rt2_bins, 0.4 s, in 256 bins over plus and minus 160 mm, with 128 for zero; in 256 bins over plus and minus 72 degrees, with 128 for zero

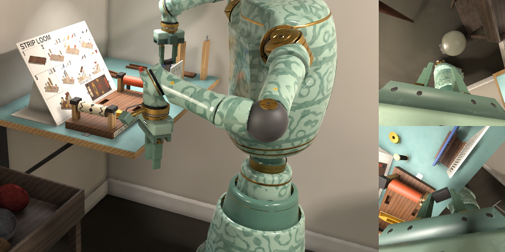R 302 -435 154, 0 -1 -100, -95 -30 1, 40. L 431 325 124, 0 0 -100, 25 -97 0, 43. Base. Camera 568 1489 741, -17 -90 -40, -98 16 7

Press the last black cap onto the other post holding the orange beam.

0 168 170 120 128 128 172 184 128 128 128 128 128 128 156 128 128 128
